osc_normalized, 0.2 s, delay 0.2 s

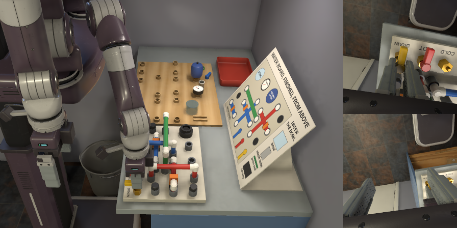R 93 -382 247, 0 0 -100, 0 100 0, 94. L 258 -281 69, 0 1 -100, 0 100 1, 17. Base. Camera 322 -905 828, 3 77 -63, 100 -1 4

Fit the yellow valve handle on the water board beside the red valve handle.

[0.000, 0.000, 0.000, 0.000, 0.000, 0.000, -1.00, 0.000, 0.001, -0.032, 0.000, 0.000, 0.000, 1.00, 0.000, 0.000, 0.000]
